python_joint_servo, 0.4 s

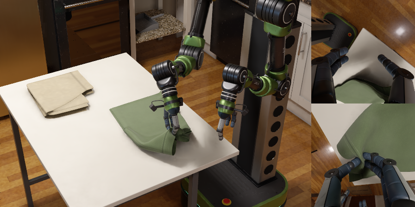R joints -37 29 85 -150 78 -37, 527 204 103, 0 11 -99, -20 -97 -11, 3, tips 0 -14 143, 12 7 145, -12 6 146. L joints 14 -18 144 -10 -93 -167, 339 299 93, -8 -5 -100, 86 50 -10, 70, tips 0 44 146, 12 -43 146, -12 -43 147. Torso joints 579. Base. Camera 1370 1534 1287, -41 -72 -56, -87 50 0
right.servo_j([-0.654, 0.509, 1.485, -2.618, 1.367, -0.651])
right.gripper.move(0.003)
right.move_thumb(0.000, -0.014, 0.143)
right.move_index(0.012, 0.007, 0.145)
right.move_middle(-0.012, 0.006, 0.146)
left.servo_j([0.237, -0.308, 2.507, -0.166, -1.614, -2.906])
left.gripper.move(0.070)
left.move_thumb(0.000, 0.044, 0.146)
left.move_index(0.012, -0.043, 0.146)
left.move_middle(-0.012, -0.043, 0.147)
torso.move(0.579)
base.move(0.000, 0.000, 0.000)

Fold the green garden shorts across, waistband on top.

right.servo_j([-0.615, 0.490, 1.582, -2.573, 1.422, -0.640])
right.gripper.move(0.000)
right.move_thumb(0.000, 0.009, 0.131)
right.move_index(0.012, -0.012, 0.136)
right.move_middle(-0.012, -0.015, 0.135)
left.servo_j([0.238, -0.309, 2.507, -0.166, -1.613, -2.906])
left.move_thumb(0.000, 0.044, 0.145)
